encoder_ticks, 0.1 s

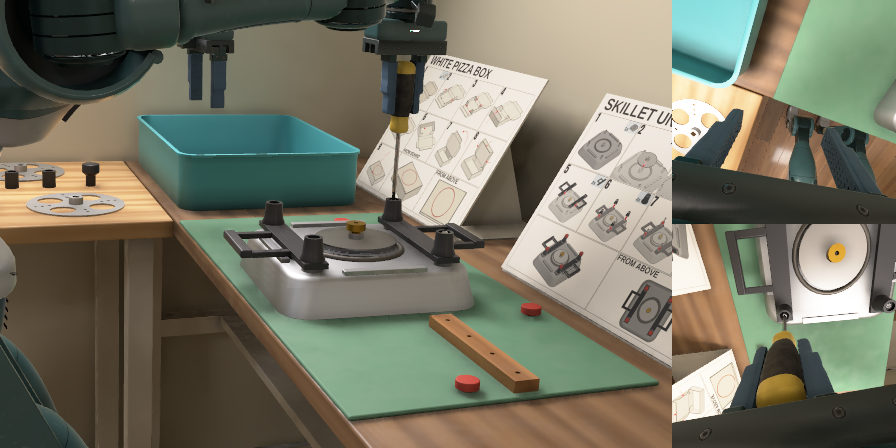R joints 95 0 -84 47 -90 98 -40, 574 -2 1038, 0 0 -100, -100 5 0, 29. L joints 90 67 -81 116 -86 97 -132, 400 296 1011, 1 -1 -100, 0 -100 1, 80. Torso joints 399. Base. Camera -233 -1226 1241, 49 84 -25, 87 -49 6
3134,2043,1087,2578,1024,3161,1598,29,3071,2816,1123,3367,1064,3150,552,80,399,0,0,2048

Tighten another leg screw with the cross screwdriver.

3131,2043,1085,2577,1025,3157,1938,0,3071,2815,1123,3366,1064,3150,551,80,399,0,0,2048
